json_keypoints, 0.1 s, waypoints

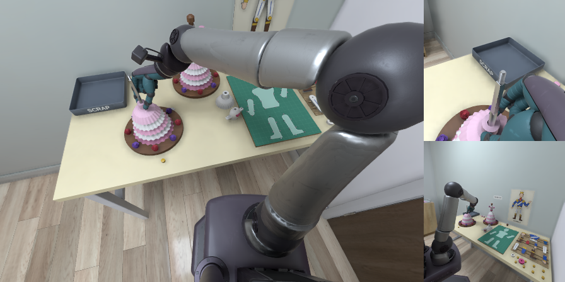R 381 384 147, -38 30 -88, 62 78 0, 10, tips 14 29 124, 15 63 125, 7 45 63, -10 43 56, -22 42 51. Base. Camera 9 157 546, 52 2 -86, 3 -100 0
{"arm": {"points": [426.0, 347.3, 252.4, 371.6, 372.0, 147.3, 390.1, 395.2, 147.4], "thumb": [14.5, 29.2, 124.5], "index": [15.2, 63.1, 125.1], "middle": [6.9, 44.6, 63.3], "ring": [-10.3, 43.1, 55.5], "little": [-21.9, 41.7, 50.7]}, "base": [0.0, 0.0, 0.000]}

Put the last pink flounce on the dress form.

{"arm": {"points": [425.6, 347.6, 252.7, 374.5, 376.0, 147.5, 387.0, 391.6, 147.5], "thumb": [15.0, 31.7, 124.0], "index": [15.7, 61.1, 125.1], "middle": [6.9, 44.6, 63.2], "ring": [-10.1, 42.6, 55.6], "little": [-21.3, 41.2, 51.3]}}
